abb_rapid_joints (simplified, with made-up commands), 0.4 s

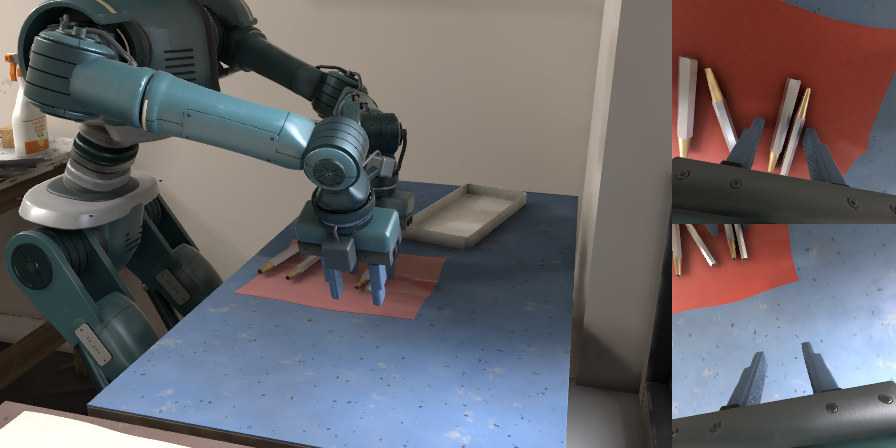R joints 99 59 -114 72 -56 72 -84, 517 -365 86, 1 41 -91, 100 -4 0, 42. L joints 70 -11 -79 58 66 -90 -26, 471 -118 17, -1 -2 -100, 100 -4 -1, 47. Torso joints 313. Base. Camera 760 -1237 475, -28 91 -32, 95 30 1
T_ROB_R: MoveAbsJ [98.9,59.0,-114.2,72.1,-55.6,71.8,-83.9], v10, fine, tool0;
T_ROB_R: g_MoveTo 42.3;
T_ROB_L: MoveAbsJ [69.5,-10.6,-78.7,57.7,65.8,-90.5,-26.1], v10, fine, tool0;
T_ROB_L: g_MoveTo 47.4;
Set_torso [312.8];
Set_base [0.0,0.0,0.0];

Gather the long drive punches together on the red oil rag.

T_ROB_R: MoveAbsJ [98.1,58.2,-113.9,72.1,-55.1,71.0,-83.5], v20, fine, tool0;
T_ROB_R: g_MoveTo 42.9;
T_ROB_L: MoveAbsJ [72.1,-9.0,-77.6,59.9,68.6,-91.6,-25.7], v80, fine, tool0;
T_ROB_L: g_MoveTo 42.2;
Set_base [0.2,-0.2,0.0];
